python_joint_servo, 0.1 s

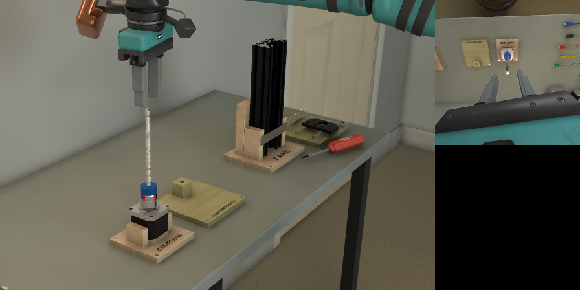R joints -37 0 90 0 90 1, 539 357 1052, 0 0 -100, -59 81 0, 40. Camera -540 871 1476, 78 -48 -40, -51 -86 2
arm.servo_j([-0.641, 0.000, 1.574, 0.001, 1.565, 0.013])
arm.gripper.move(0.040)

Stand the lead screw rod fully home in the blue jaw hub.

arm.servo_j([-0.641, 0.007, 1.507, 0.001, 1.627, 0.013])
